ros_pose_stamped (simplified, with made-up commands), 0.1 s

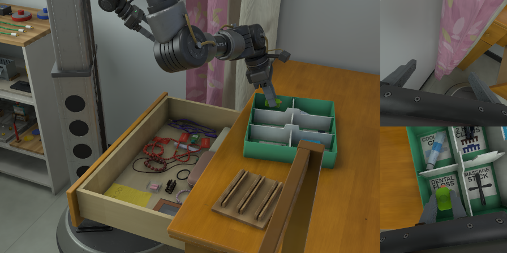R 485 -161 821, 39 -12 -91, -29 -96 1, 27. L 129 363 839, 77 -4 -64, -6 -100 -2, 110. Base. Camera 149 -1378 1526, 6 84 -54, 100 -7 0
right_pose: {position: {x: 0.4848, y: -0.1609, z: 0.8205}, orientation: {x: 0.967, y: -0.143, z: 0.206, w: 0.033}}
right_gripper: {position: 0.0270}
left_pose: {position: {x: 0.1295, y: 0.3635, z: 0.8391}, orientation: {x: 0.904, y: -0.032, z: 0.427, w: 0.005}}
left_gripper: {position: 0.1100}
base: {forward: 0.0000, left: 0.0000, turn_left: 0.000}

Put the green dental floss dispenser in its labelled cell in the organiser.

right_pose: {position: {x: 0.4839, y: -0.1604, z: 0.7944}, orientation: {x: 0.967, y: -0.143, z: 0.206, w: 0.032}}
right_gripper: {position: 0.0011}
left_pose: {position: {x: 0.1296, y: 0.3635, z: 0.8391}, orientation: {x: 0.904, y: -0.032, z: 0.427, w: 0.005}}
